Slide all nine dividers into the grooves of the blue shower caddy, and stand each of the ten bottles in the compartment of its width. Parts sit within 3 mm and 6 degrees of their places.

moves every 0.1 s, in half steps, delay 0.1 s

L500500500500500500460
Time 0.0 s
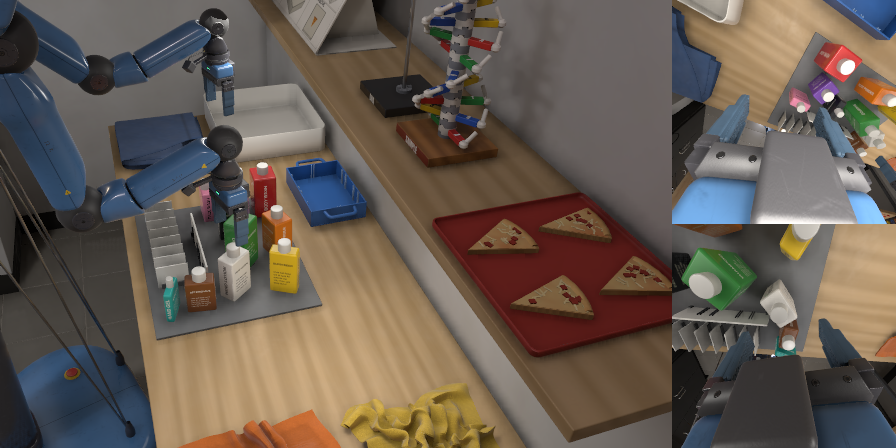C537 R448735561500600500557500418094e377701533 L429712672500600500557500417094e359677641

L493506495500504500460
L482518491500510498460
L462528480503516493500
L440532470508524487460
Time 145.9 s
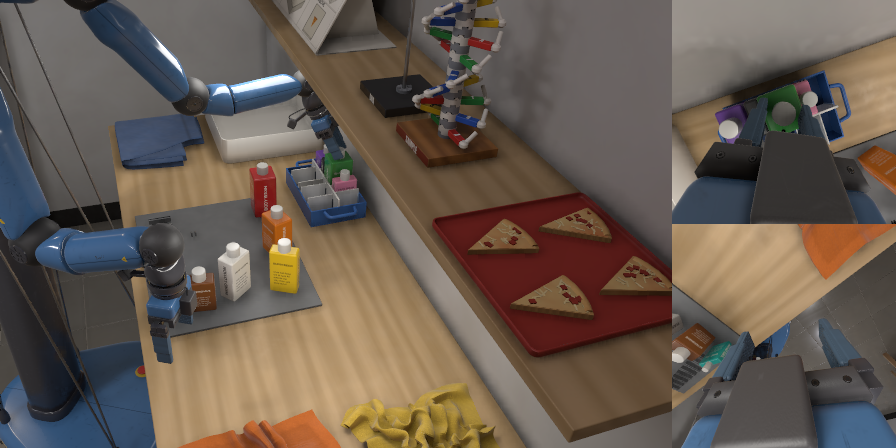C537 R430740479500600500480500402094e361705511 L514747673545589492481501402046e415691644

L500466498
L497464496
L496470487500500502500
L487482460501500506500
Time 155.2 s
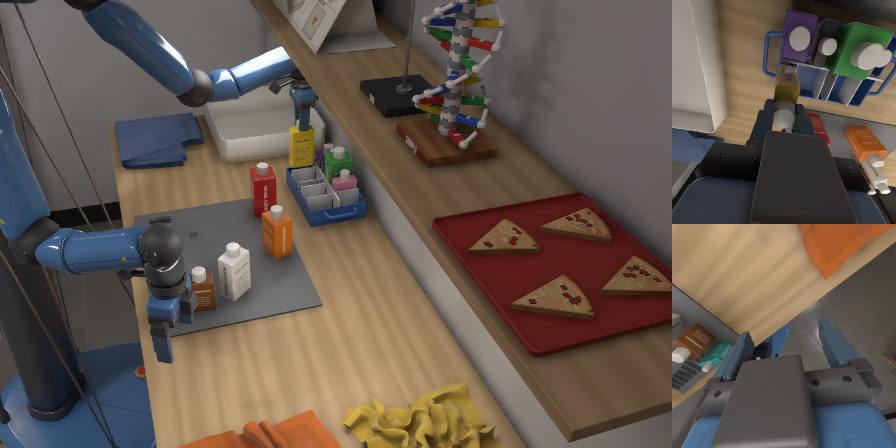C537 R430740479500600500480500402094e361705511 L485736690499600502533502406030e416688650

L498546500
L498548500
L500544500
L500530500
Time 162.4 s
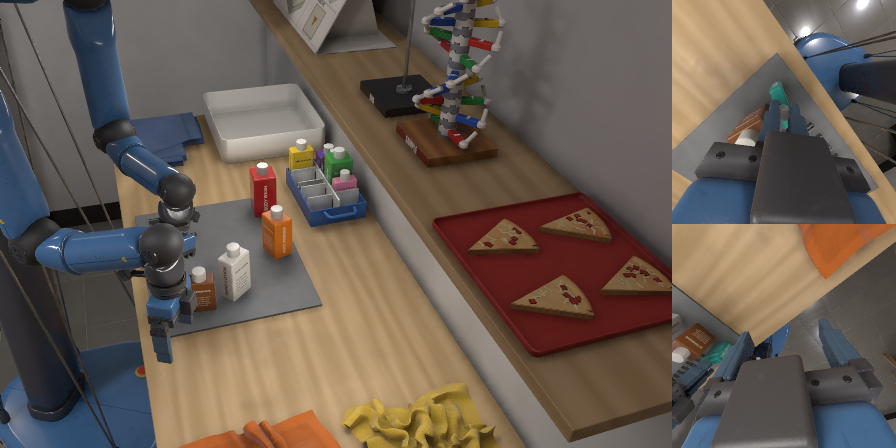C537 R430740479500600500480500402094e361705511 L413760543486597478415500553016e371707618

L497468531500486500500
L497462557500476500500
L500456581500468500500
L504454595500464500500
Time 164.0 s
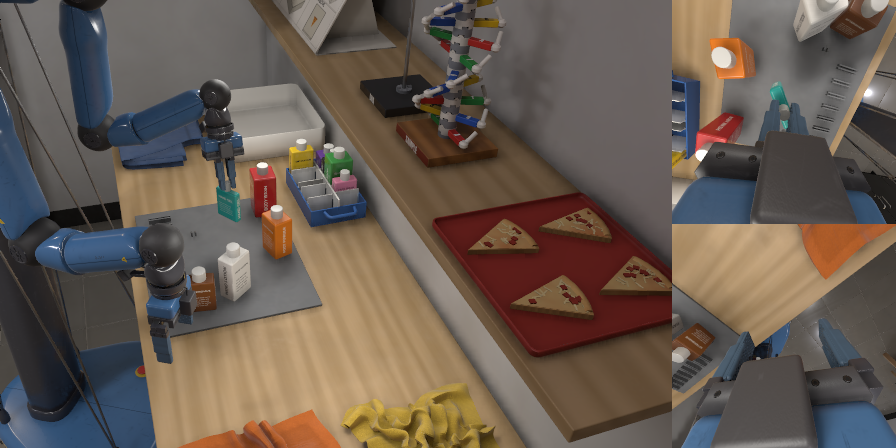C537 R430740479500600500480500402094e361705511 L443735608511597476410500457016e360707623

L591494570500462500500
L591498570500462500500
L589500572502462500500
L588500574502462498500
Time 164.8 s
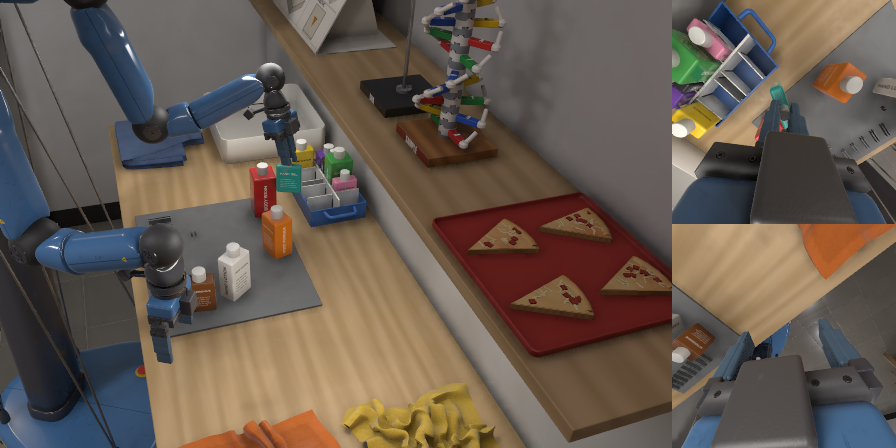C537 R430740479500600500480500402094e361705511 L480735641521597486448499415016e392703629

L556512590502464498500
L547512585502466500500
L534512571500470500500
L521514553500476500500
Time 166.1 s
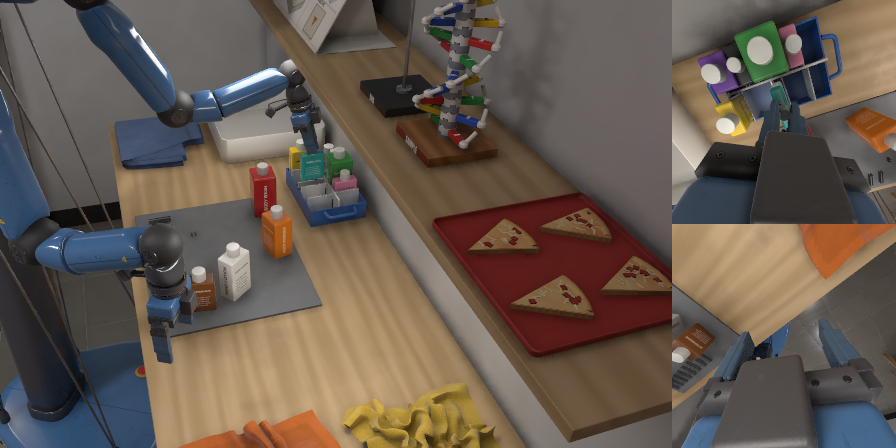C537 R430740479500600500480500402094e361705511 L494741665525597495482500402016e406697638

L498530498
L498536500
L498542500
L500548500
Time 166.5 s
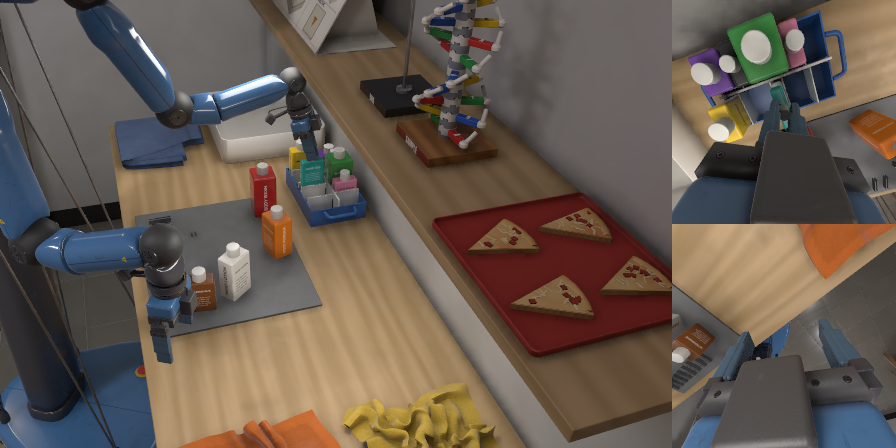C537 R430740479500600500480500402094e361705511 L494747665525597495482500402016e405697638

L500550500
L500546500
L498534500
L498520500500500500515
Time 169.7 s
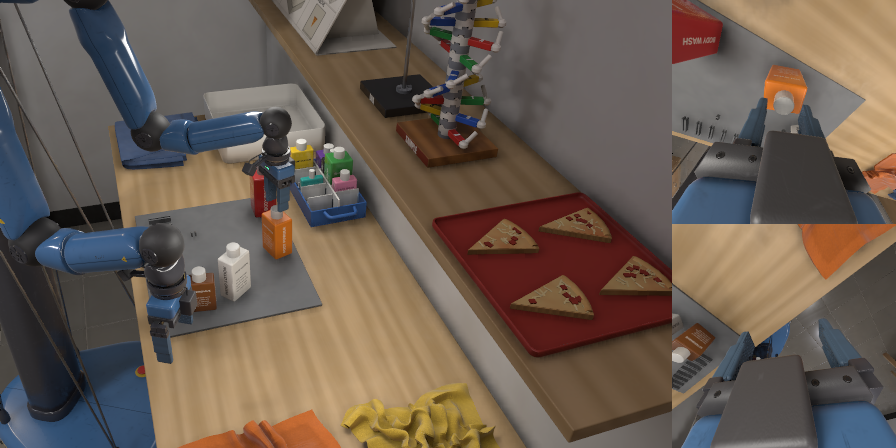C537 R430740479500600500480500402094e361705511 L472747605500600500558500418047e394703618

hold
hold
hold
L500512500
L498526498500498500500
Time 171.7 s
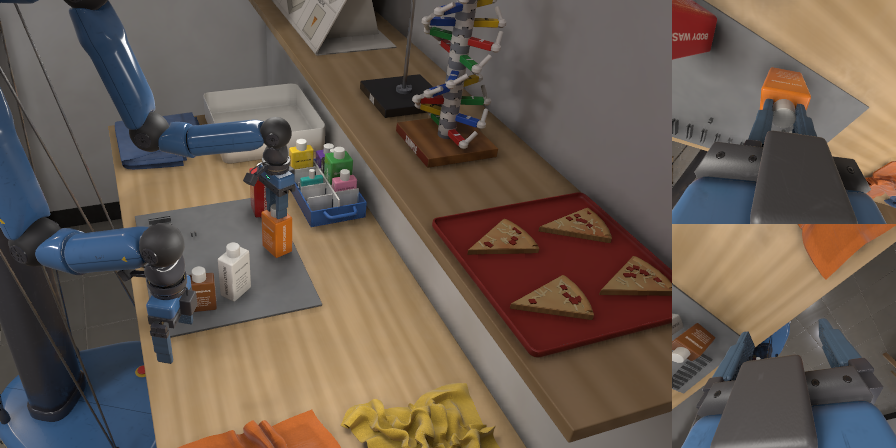C537 R430740479500600500480500402094e361706511 L472752605500600500562500421031e393703619

L518464537500466500500
L521466543500464500500
L524468547500464500500
L526470548502466500500
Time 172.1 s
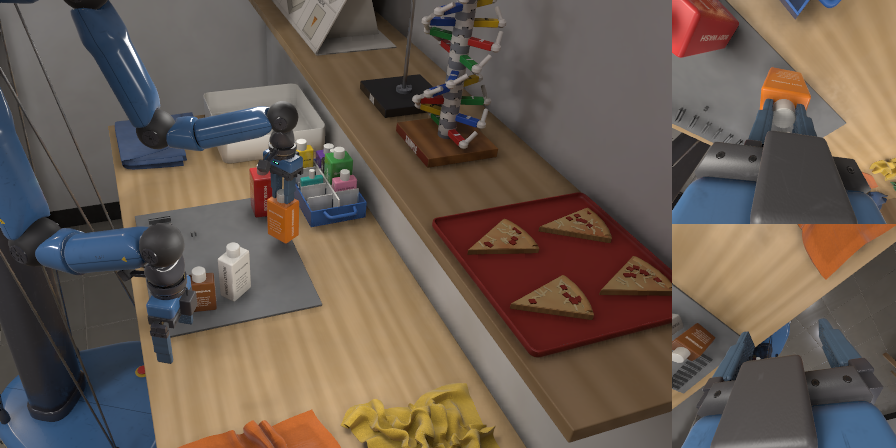C537 R430740479500600500480500402094e361705511 L476745613500600500580500439031e398702620

L527470550502466500500
L527472550500464500500
L527472552500464498500
L527474554500466498500
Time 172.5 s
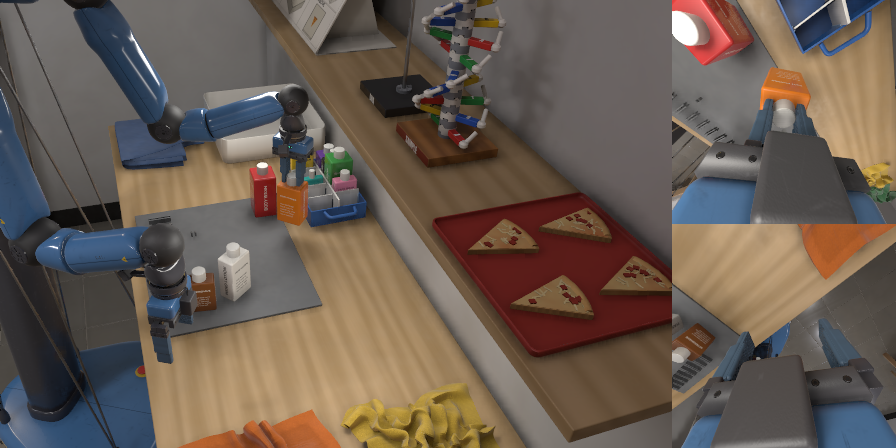C537 R431740479500600500480500402094e361705511 L482739624500600500593500463031e404699623

L527476554500466500500
L530478556500464500500
L532482557502464500500
L530486558502466500500
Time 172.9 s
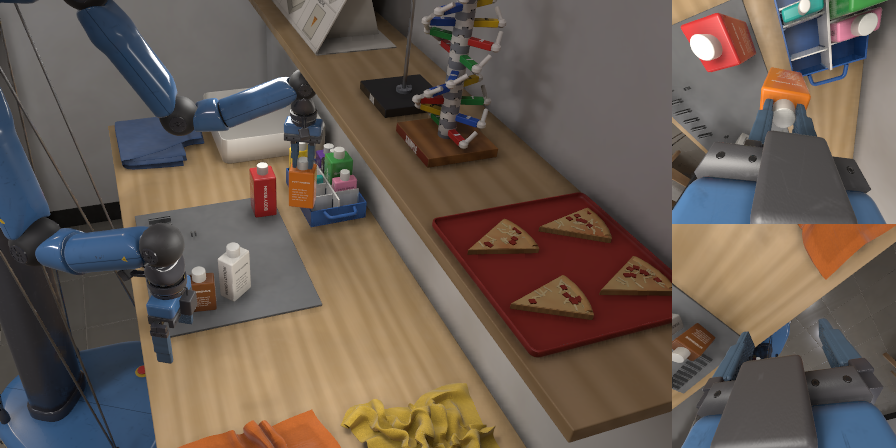C537 R430740479500600500480500402094e361705511 L488734636500600500599500490031e411696628

L527488554500466500500
L527490552500466500500
L524494547500466498500
L518498535500468498500
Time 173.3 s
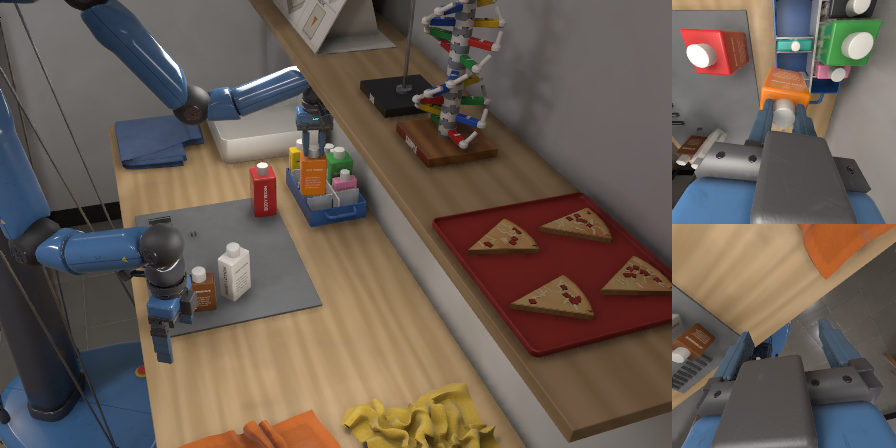C537 R431740479500600500480500402094e361705511 L495732649500600500599500516031e419691633

L509504519500478500500
L503504506502490500500
L498502500
L500498498500500500500
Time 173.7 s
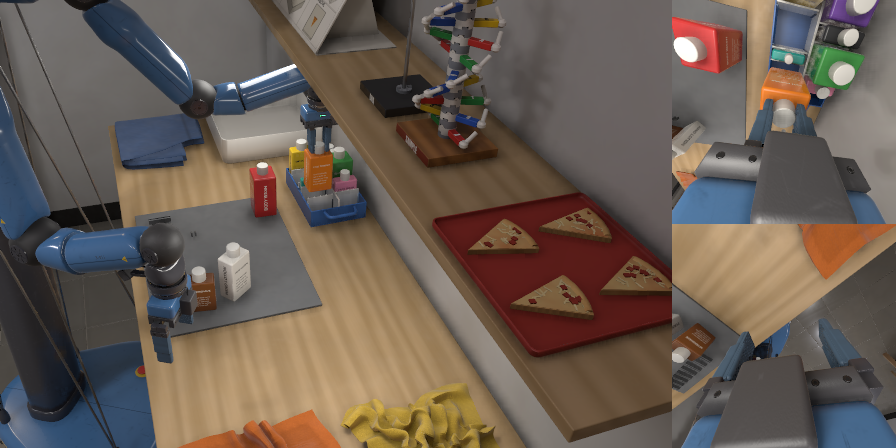C537 R431740479500600500480500402094e361705511 L498734654500600500594500533031e421689635

hold
hold
L498498500
hold
hold
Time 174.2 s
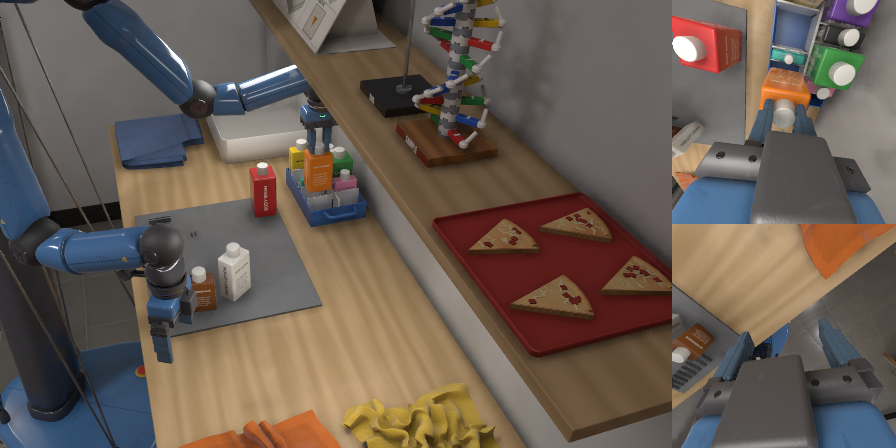C537 R431740479500600500480500402094e361705511 L498734654500600500594500533031e421689635

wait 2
L497504507
L496512511
L497520509
L499526504
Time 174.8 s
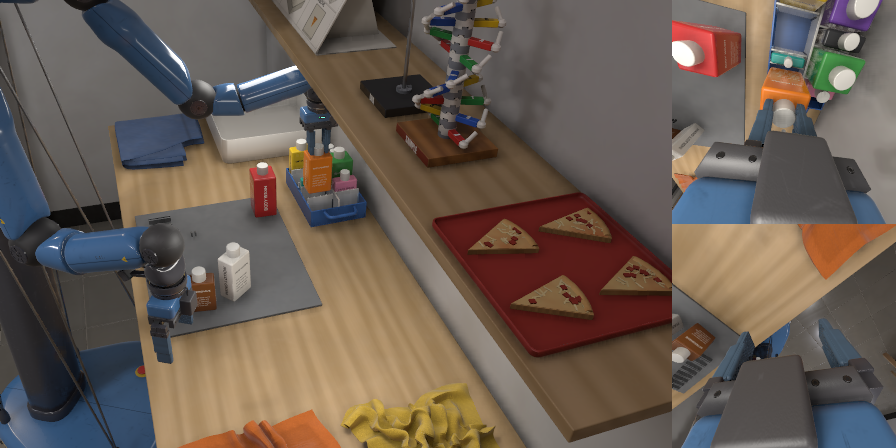C537 R431740479500600500480500402094e361705511 L497736655500600500594500533031e421689636

L498530502
L498532500
L500538498
L500544498
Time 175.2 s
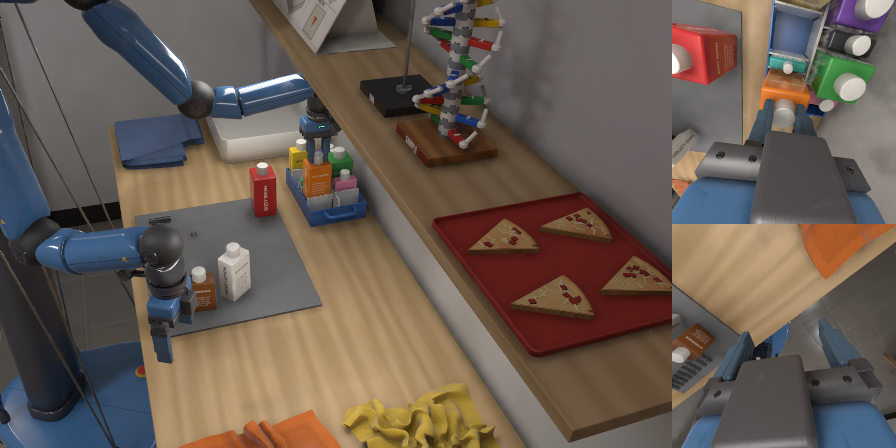C537 R431740479500600500480500402094e361705511 L497744656500600500594500533031e420689636

L500542500
L500534500
L500522500
L498514500500500500515
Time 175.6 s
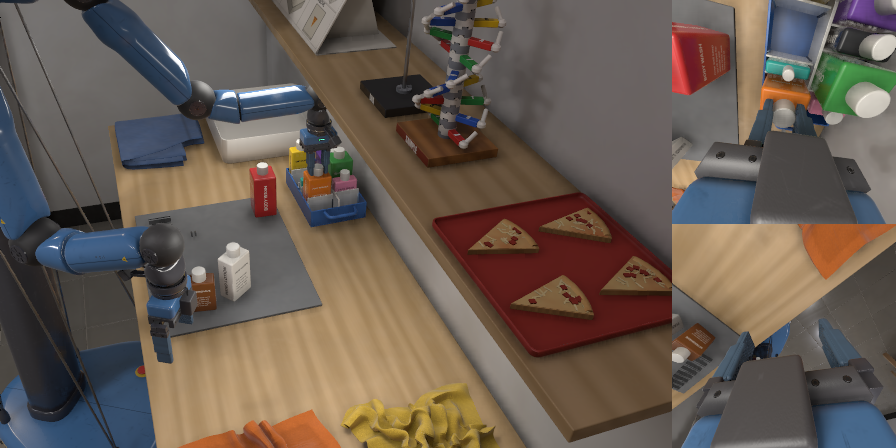C537 R431740479500600500480500402094e361705511 L497753655500600500594500533031e420689636

L498506500
hold
hold
hold
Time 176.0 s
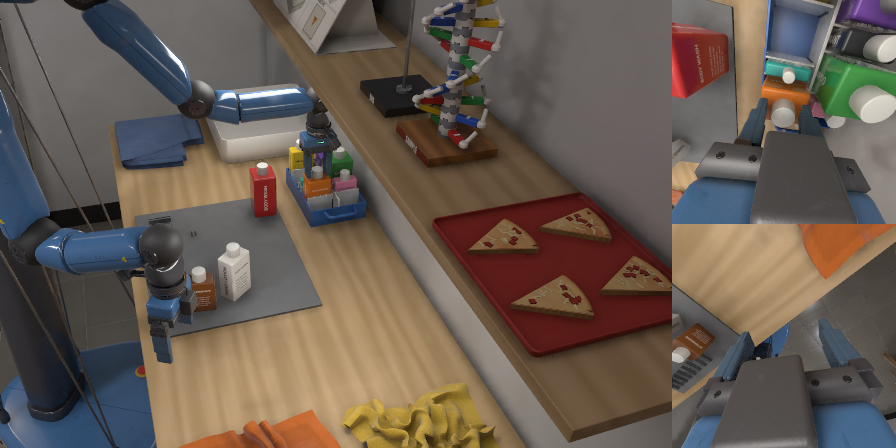C537 R430740479500600500480500402094e361705511 L497754655500600500594500533046e420689636

hold
L500486500
L500472500
L496466499502500500500
L490466500504500501500
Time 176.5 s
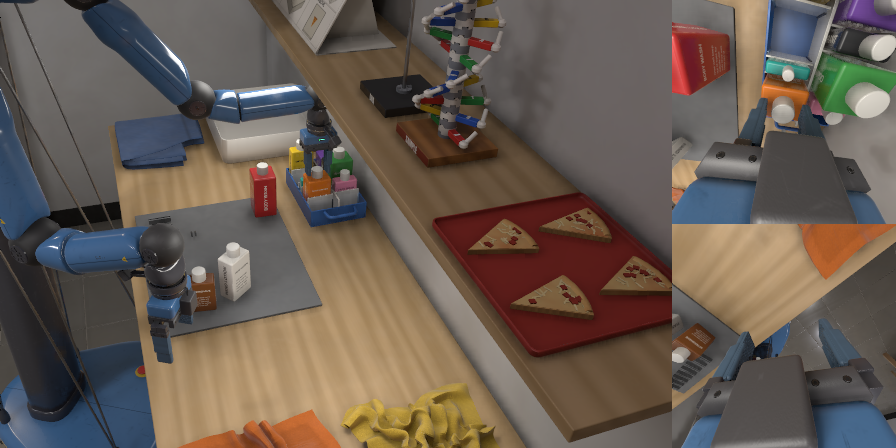C537 R430740479500600500480500402094e361705511 L497752656500600500594500533046e420689636

L471464499507502503500
L449462498511502504500
L426466492515502506500
L411472489515504506500
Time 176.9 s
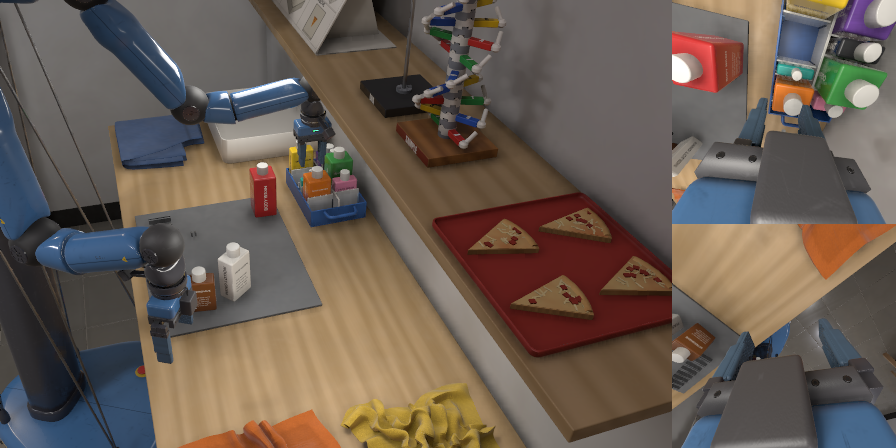C537 R431740479500600500480500402094e361705511 L491744655499600506595500532046e415693634

L404484486515504506500
L405492488513504506500
L414498492511502506500
L428502496511502504500
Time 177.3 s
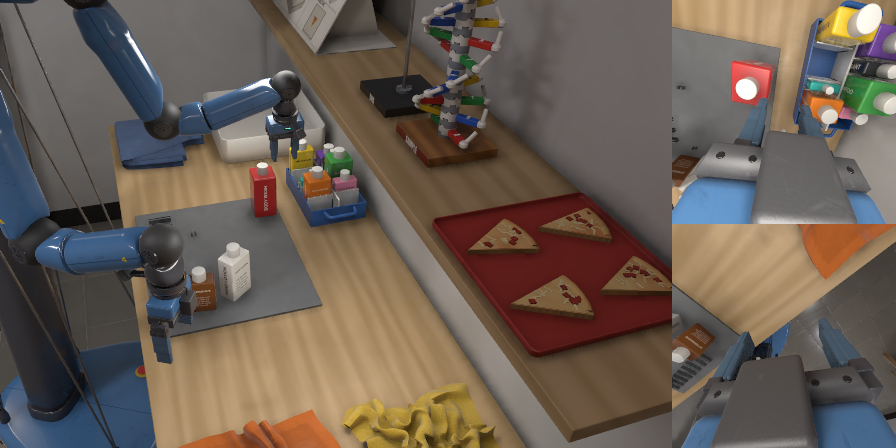C537 R430740479500600500480500402094e361705511 L471739652496598517596499529046e398702629

L449508498511502504500
L467512499509502505500
L486512500
L496512501
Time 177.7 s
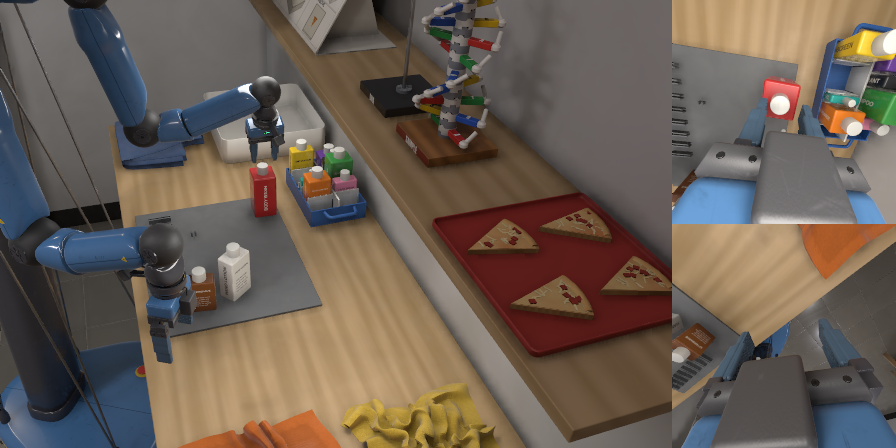C537 R430740479500600500480500402094e361705511 L459741652493597524596500528046e387705626

hold
hold
hold
hold
hold
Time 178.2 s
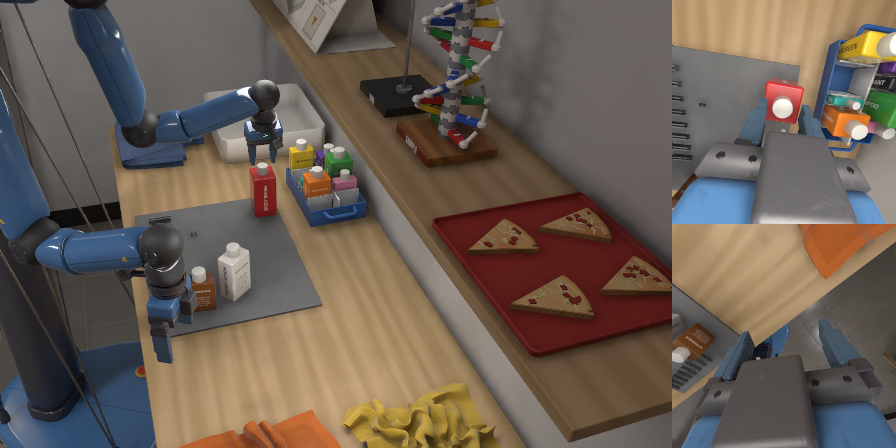C537 R430740479500600500480500402094e361705511 L459742652493597525596500528046e386705626

L500514500
L500526500
L498532500
L498530500500500500460
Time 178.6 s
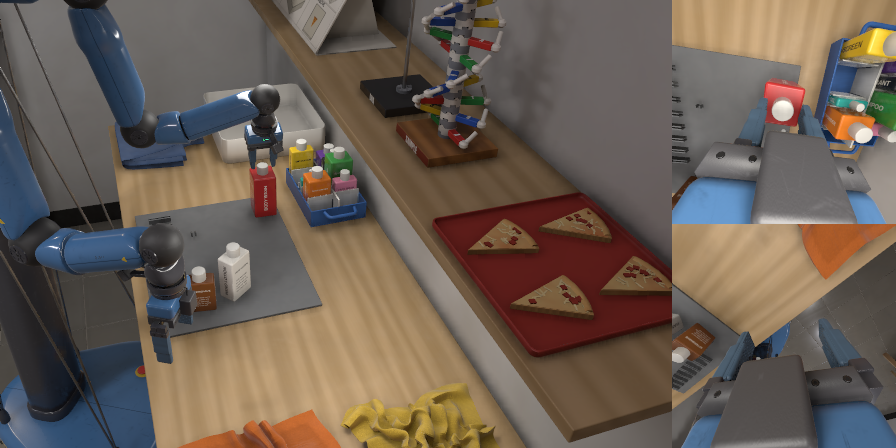C537 R430740479500600500480500402094e361705511 L459746652493597525596500528046e386705626

L498518500500500500460
L500506500500500498460
hold
L500500500500500500469
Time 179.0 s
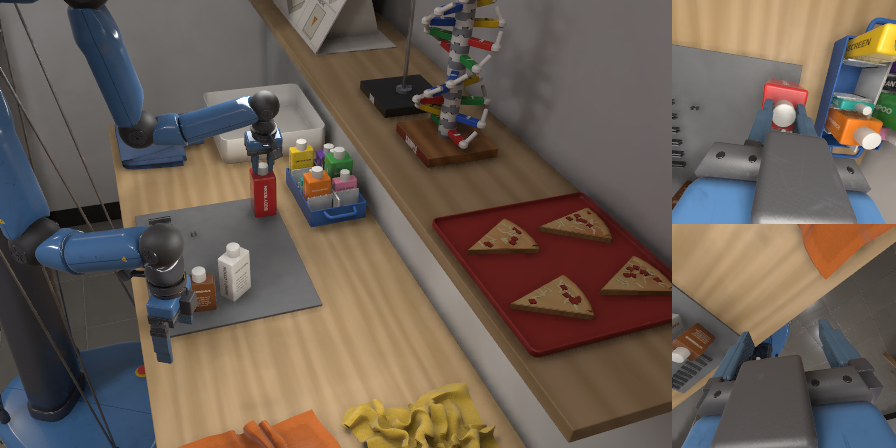C537 R430740479500600500480500402094e361705511 L459749652493597524596500528032e385705626

hold
hold
L500490502500506500500
L503480504500514500500
L505474507500524500500
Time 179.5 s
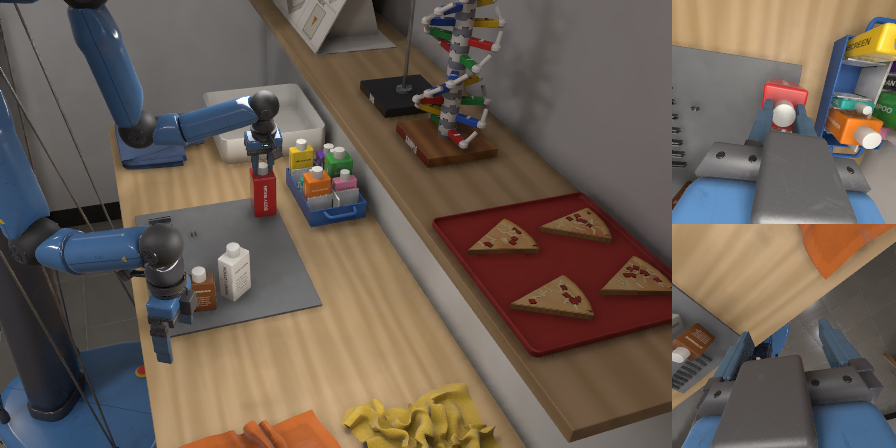C537 R430740479500600500480500402094e361706511 L459749652493597524597500526031e385705626

L508474513500532500500
L511472516500536500500
L511472518502538500500
L513474518502538500500
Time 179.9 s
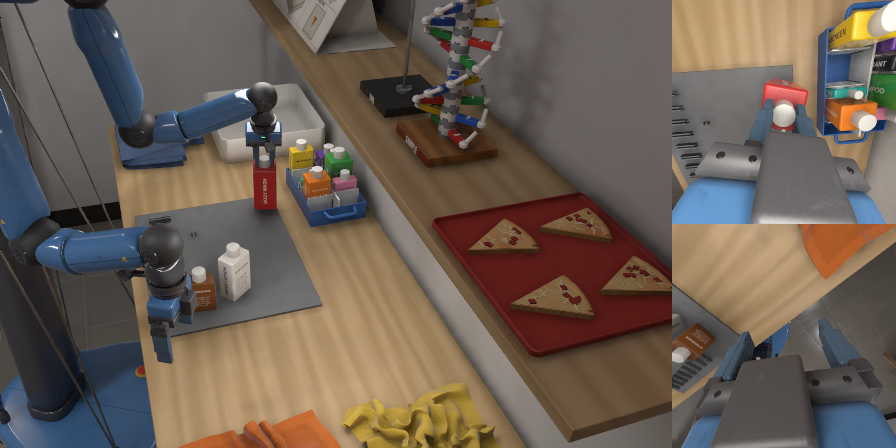C537 R430740479500600500480500402094e361705511 L461744655499597525600500504031e385705626

L514476520500538500500
L514474522500536498500
L512476520500536500500
L512478520500536500500
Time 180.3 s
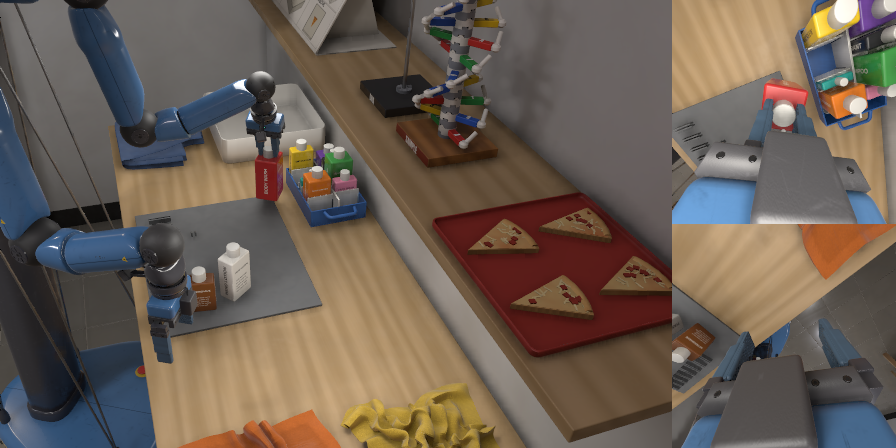C537 R431740479500600500480500402094e361705511 L464739659507597524597500475031e385705627

L514478520500538500500
L511480518502538500500
L511480516502536500500
L511478516500536500500
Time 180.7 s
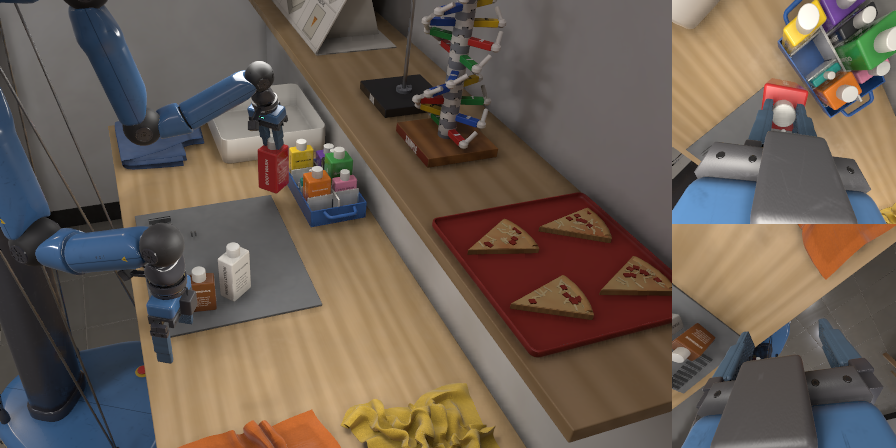C537 R431740479500600500480500402094e361705511 L466735664513597522586500448031e387705629

L511476516500538500500
L509478515500538500500
L508478513500536500500
L508478511502536500500
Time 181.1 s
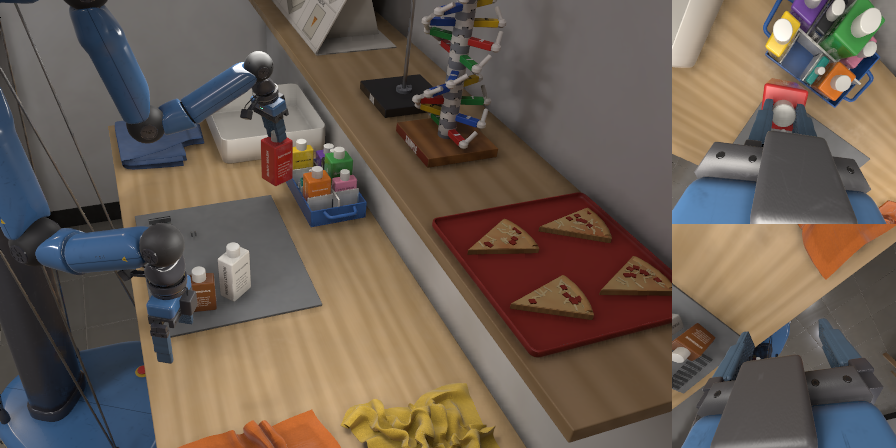C537 R431740479500600500480500402094e361705511 L469731667519597517567500426031e389704631

L506482509502536498500
L503488508500536500500
L503494506500534500500
L503500504500524500500
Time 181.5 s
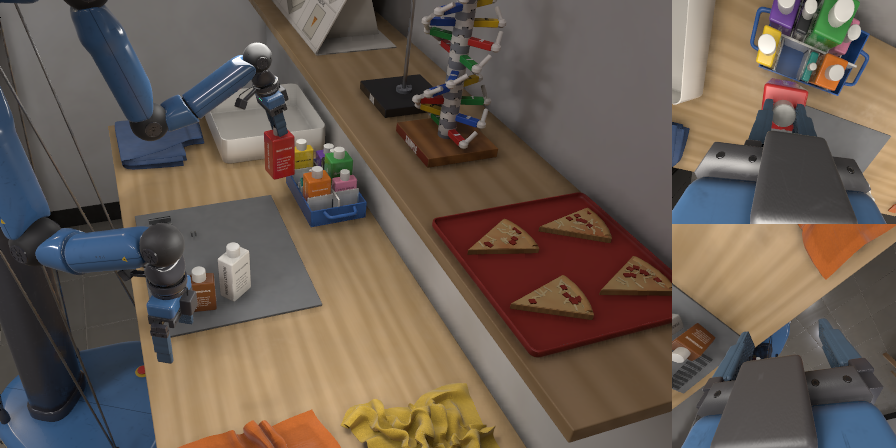C537 R431740479500600500480500402094e361705511 L471728670523597511544500410031e390704633

L500504500500512500500
L500502498500504500500
hold
hold
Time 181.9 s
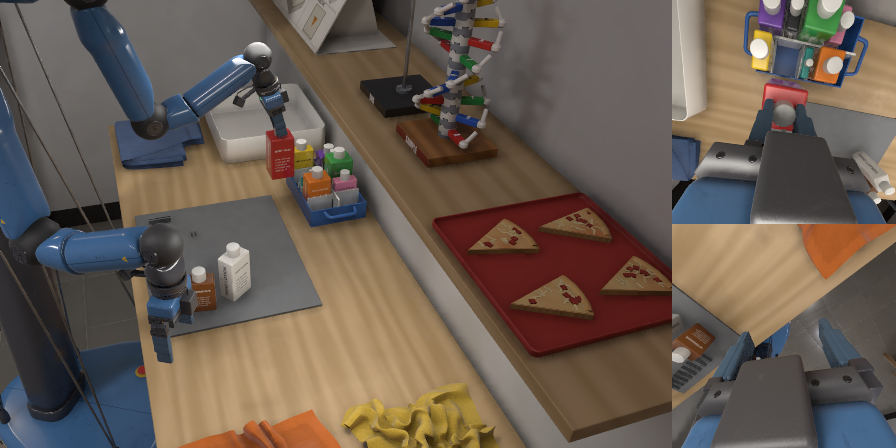C537 R431740479500600500480500402094e361705511 L471729670524597508533500406031e390703634

hold
L498496500
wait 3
L511496504
L526498510
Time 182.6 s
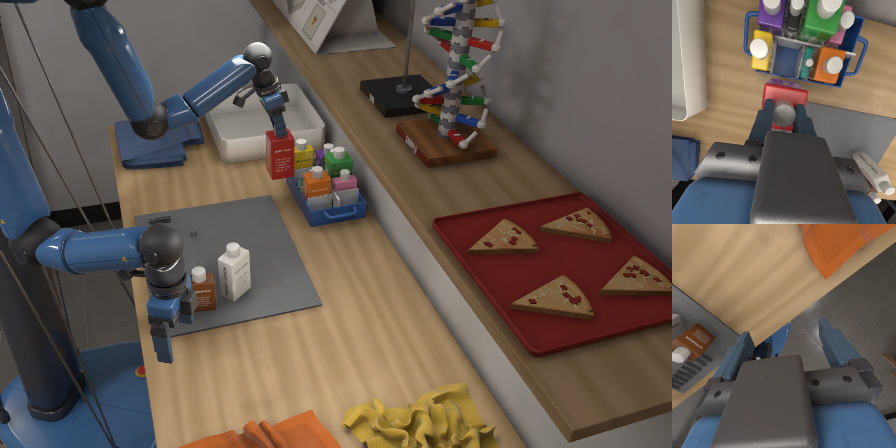C537 R431740479500600500480500402094e361705511 L471729670524597508533500406031e390703634

L543500515
L556502519
L562502520
L558502521
